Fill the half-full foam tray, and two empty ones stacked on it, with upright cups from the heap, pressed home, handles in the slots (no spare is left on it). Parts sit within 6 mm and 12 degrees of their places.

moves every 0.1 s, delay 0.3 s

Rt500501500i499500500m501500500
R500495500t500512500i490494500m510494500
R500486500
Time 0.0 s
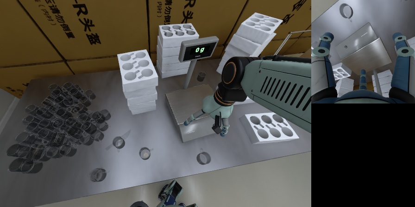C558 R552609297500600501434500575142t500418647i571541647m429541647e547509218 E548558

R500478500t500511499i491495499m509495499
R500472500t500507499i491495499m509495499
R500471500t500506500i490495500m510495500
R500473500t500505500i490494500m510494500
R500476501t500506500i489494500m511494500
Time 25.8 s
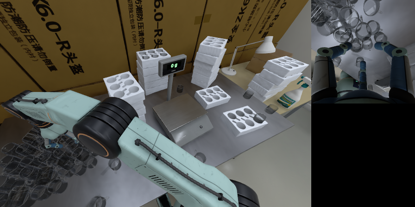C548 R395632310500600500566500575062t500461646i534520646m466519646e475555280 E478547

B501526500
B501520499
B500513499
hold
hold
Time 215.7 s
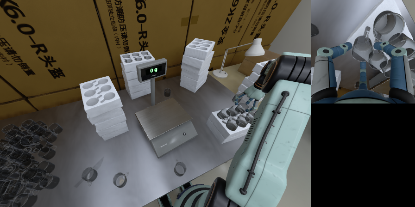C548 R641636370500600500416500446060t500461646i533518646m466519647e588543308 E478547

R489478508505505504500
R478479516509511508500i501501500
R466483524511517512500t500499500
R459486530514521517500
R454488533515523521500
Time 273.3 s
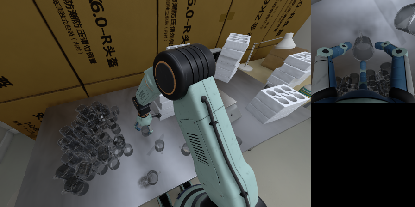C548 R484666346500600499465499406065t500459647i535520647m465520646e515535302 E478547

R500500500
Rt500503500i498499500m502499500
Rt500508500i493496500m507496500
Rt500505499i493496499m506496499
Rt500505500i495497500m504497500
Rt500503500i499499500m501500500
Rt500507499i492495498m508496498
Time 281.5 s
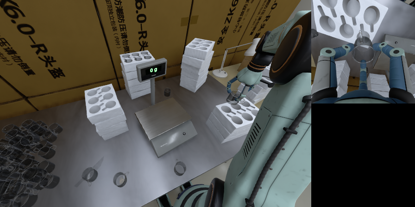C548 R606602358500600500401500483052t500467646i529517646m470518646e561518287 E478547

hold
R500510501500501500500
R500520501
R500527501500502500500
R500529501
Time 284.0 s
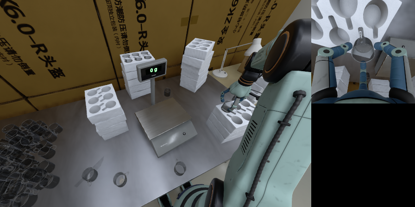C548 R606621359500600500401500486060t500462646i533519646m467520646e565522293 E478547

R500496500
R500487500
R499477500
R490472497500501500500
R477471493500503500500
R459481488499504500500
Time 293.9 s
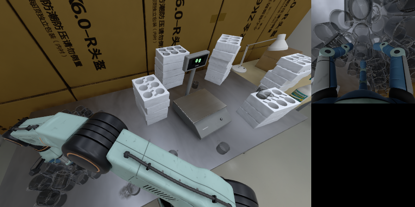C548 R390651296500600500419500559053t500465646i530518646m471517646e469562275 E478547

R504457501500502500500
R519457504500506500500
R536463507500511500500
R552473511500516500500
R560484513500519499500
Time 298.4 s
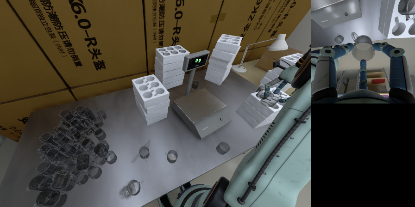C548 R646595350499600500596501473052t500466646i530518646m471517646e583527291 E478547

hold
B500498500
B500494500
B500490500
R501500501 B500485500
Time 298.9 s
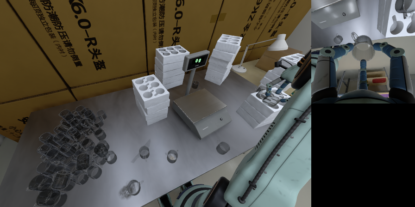C548 R647595350500600500596500472052t500466646i530518646m471517646e583527292 E478547

B500482500
B500478500
B500475500
B500472500
B500470501
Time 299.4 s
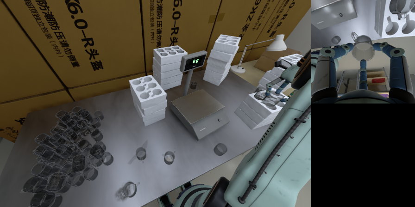C548 R647595350500600500596500472052t500466646i530518646m471517646e583527292 E478547

B500467501
B500465500
B499464500
B499463500
B500462500
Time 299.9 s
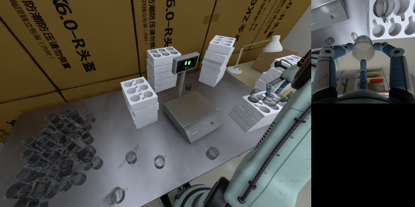C548 R647595350500600500596500472052t500466646i530518646m471517646e584527292 E478547

B500462500
B500463500
B500463500
B500465501
B500466501
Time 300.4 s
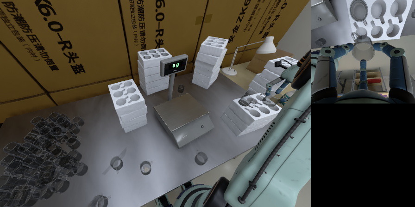C548 R647595350500600500596500472052t500466646i530518646m471517646e583527292 E478547

B500468500
B500471500
B500474500
Rt499509498m513494496 B500477500
B500481500
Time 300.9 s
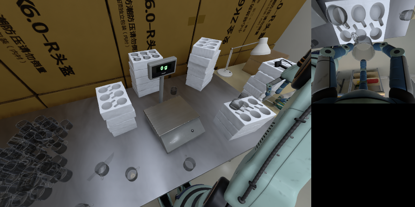C548 R647595350500600500596500472052t500466646i530518646m471517646e583527292 E478547

B499484500
B499488500
B500492500
hold
hold
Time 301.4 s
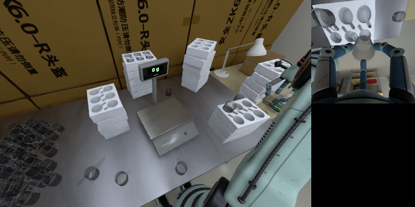C548 R647595350500600500596500472052t500466646i530518646m472518646e583527292 E478547

hold
hold
hold
hold
R500500500
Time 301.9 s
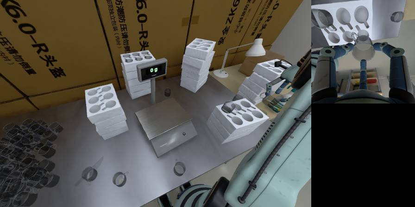C548 R647595350500600500596500472052t500466646i530518646m472518646e584527292 E478547

hold
hold
R500509499
R499519498500501500500
R499527499500502500500
R500531500500502500500
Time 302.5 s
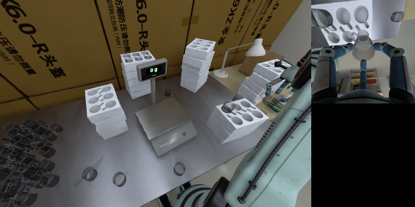C548 R647595350500600500596500472052t500466646i530518646m472518646e583527292 E478547

R500532500500502500500
R500529500
R499524499
R499519500
R500514500
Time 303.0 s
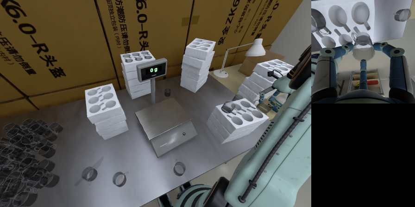C548 R647609350500600500595500469052t500466646i530518646m472518646e584529293 E478547

R500510500
hold
R500501500
hold
Rt499509497i487494496m513493496
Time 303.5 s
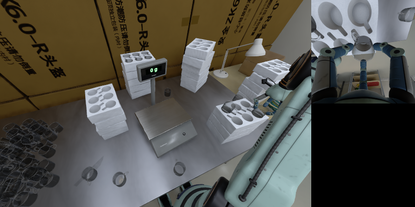C548 R647619349500600500595500469052t500466646i530518646m472518646e585530295 E478547

Rt499507498i490496497m510494497
Rt500502499i497498499m503498499
R500499500t500499500i501500500m499501500
Rt500497500i503501500m497502500
Rt500496500i503502500m497502500
Rt500497500
Ri501500500m498501500
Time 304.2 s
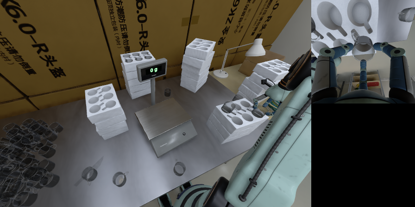C548 R647620349500600500595500469054t500465646i531519646m471518646e586530295 E478547

Rm498501500
Rm498500500
hold
R500499500
hold
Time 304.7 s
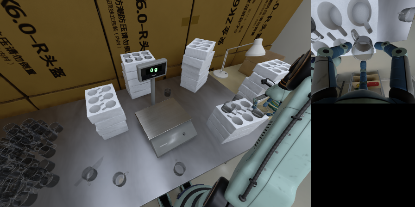C548 R647619350500600500595500469062t500461646i534520647m467520646e586530295 E478547

R500497500
R500491500
R500485500
R500480500
R500479500
R500480500
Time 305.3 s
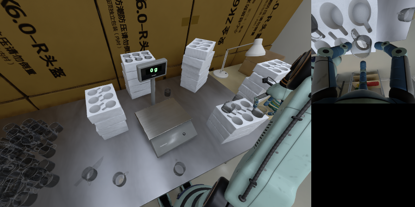C548 R647617349500600500595500469062t500461646i534520647m466520646e585530295 E478547

R500485500
R500491500
hold
hold
hold
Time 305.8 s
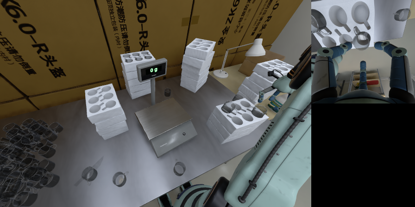C548 R647607350500600500595500469062t500461646i534520647m466520646e584528293 E478547

hold
B500502500
B500505500
B500508500
B500510500
B500512500
B500515500
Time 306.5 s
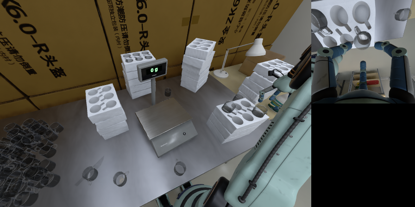C548 R647607349500600500595500469062t500461646i534520647m466520646e584528293 E478547

B500517500
B500520500
B500522500
B500523500
B500526500
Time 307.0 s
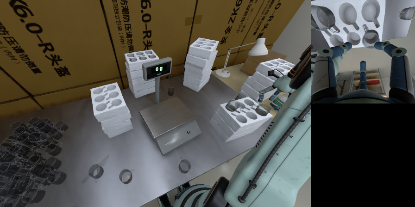C548 R647607349500600500595500469062t500461646i534520647m466520646e585528293 E478547

B500528500
B500529500
B500531500
B500532500
B500534499
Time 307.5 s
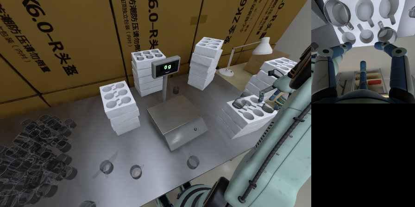C548 R647607349500600500595500469062t500461646i534520647m466520646e585528293 E478547

B500536499
B500537500
B500537500
B500538500
B500538500
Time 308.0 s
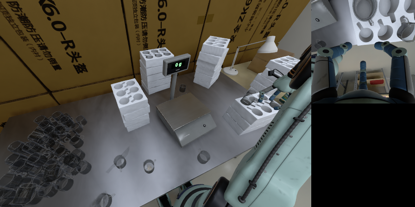C548 R647606349500600500595500469062t500461646i534520647m466520646e586528294 E478547

B500539500
B500540500
B500541500
B500541500
B500539500
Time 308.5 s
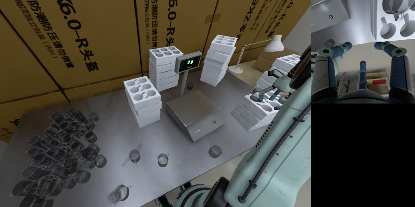C548 R647607349500600500595500469062t500461646i534520647m466520646e586528294 E478547

B500539500
B500539500
B500538500
B499537499
B499537499
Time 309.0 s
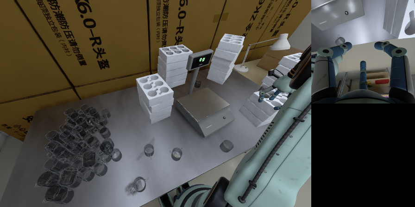C548 R647607349500600500595500469062t500461646i534520647m466520646e585528293 E478547

B500535500
B500534500
B500533500
B500532500
B500530500
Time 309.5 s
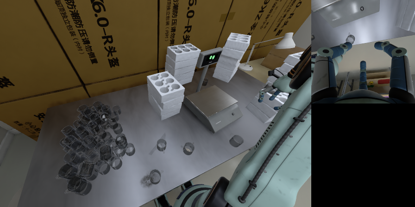C548 R647606350500600500595500469062t500461646i534520647m466520646e586528294 E478547

B500528500
B500526500
B500523500
B500522500
B500520500
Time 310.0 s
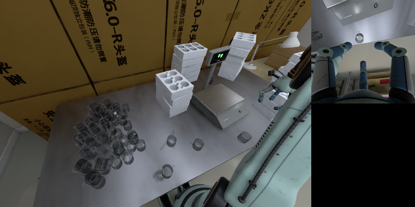C548 R647606349500600500595500469062t500461646i534520647m466520646e585528293 E478547

B500518500
B500515500
B500513500
B500510500
B500508500
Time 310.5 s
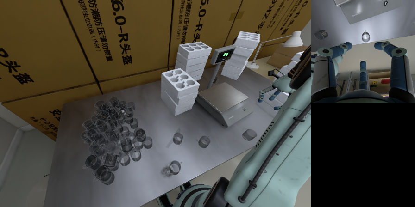C548 R647606349500600500595500469062t500461646i534520647m466520646e585528293 E478547

B500505500
B500502500
hold
hold
hold
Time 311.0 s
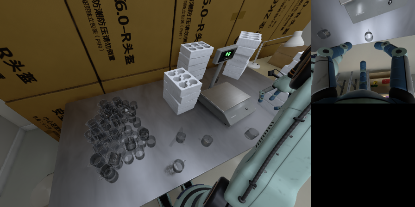C548 R647606349500600500595500469062t500461646i534520647m466520646e584528293 E478547

hold
R488501500500499500500
R475503500500498500500
R464504500500496500500
R455504499500495500500
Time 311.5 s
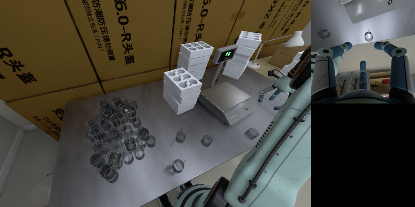C548 R646607349500600500595500469062t500461646i534520647m466520646e584528293 E478547

R447505499500495500500
R439506500500494500500
R435506500500494501500
R434507499500494501500
R435507499500493501500
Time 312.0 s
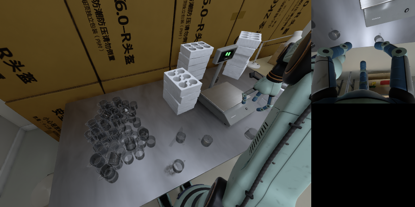C548 R623609349500600500597500477062t500461646i534520647m466520646e570521288 E478547

R434507499500493501500
R434507500500494501500
R434507500500494501500
R435507500500493501500
R434507500500493501500
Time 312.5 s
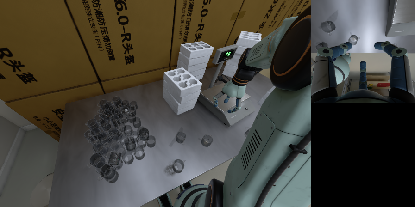C548 R587613349501600500599499489062t500461646i534520647m466520646e554514279 E478547

R434507500500494501500
R434507500500494501500
R435507500500493501500
R434507500500493501500
R433507500500494501500
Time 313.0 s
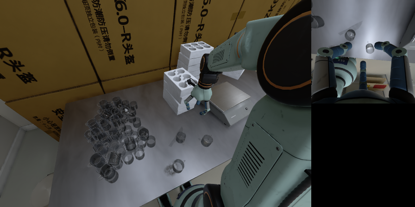C548 R551617348501600500600499501062t500461646i534520647m466520646e545512274 E478547

R435507501500494502500
R434508501500493502500
R435507501500494501500
R433508500500494501500
R434508500500493501500
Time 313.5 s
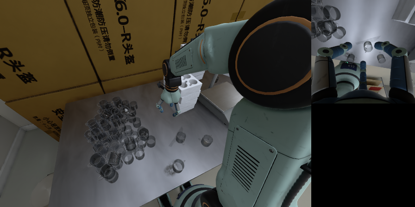C548 R516621348501600500599499514062t500461646i534520647m466520646e539514277 E478547

R433508500500493501500
R434508501500494501500
R433508501500494501500
R435508500500494501500
R434508500500494502500
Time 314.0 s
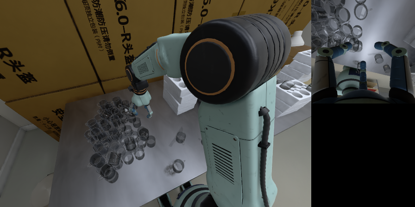C548 R479625348501600500597499526062t500461646i534520647m466520646e526520286 E478547

R436508501500493502500
R439508501500494501500
R444508501500495501500
R453506501500495501500
R460505500500496501500
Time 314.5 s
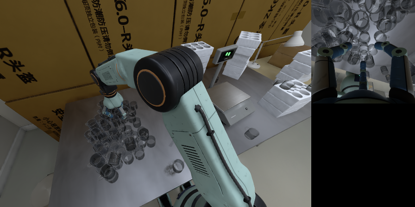C548 R444629347501600500593499538062t500461646i534520647m466520646e506533293 E478547

R469504500500497501500
R477503500500498501500
R487502500
R496501500
R500500501501500500500
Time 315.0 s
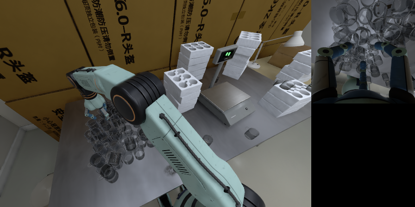C548 R422632347500600500590500544062t500461646i534520647m466520646e491549297 E478547

hold
R500500500
R500502500
R500510500500499500500
R501519500
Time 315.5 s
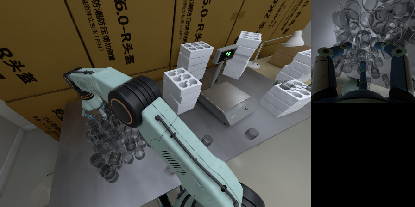C548 R420632347500600500589500545062t500461646i534520647m466520646e488552297 E478547

R501525501
R500528501500499500500
R500527500
R500522500
R501517499
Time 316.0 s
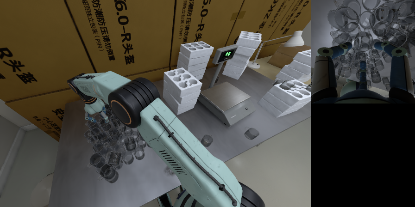C548 R420641348500600500589499546062t500461646i534520647m466520646e487554298 E478547

R500512500
R500505500
R500502500
hold
hold
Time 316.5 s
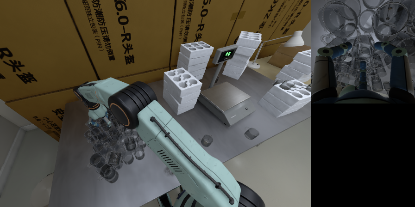C548 R420650347501600500589499546062t500461646i534520647m466520646e486558299 E478547

Rt500505500i496498500m504498500
hold
Ri496498500
Ri496498500m504498500
Rt500502499i496498499
Rt500507499i492495498m508495498
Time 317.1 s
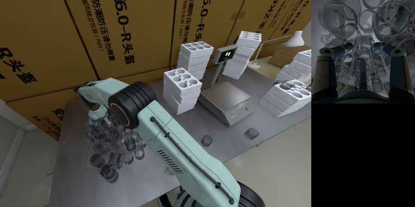C548 R420651347500600500589499546055t500465647i531518647m469518646e486558299 E478547

Rt500511497i487493496m512493496
hold
R500498500i488493496m512493496
R500488500i488492496
R500477500
R500466500
R503460500
R516456500500501500500
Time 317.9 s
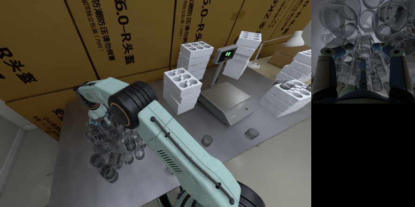C548 R420649347500600500589499546053t500466646i530518646m470517646e486557299 E478547

R532461500499502500500
R549470499499503500500
R559482499500504500500
R562487499500504499500
R562489499499503499500
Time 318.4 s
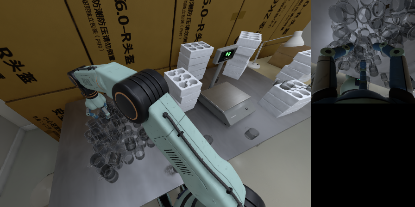C548 R427628347500600500589500545053t500466646i530517646m470517646e494545296 E478547

R562490499499503499500
R563490499500504499500
R562490499500504499500
R563490500500504499500
R564490500499504499500
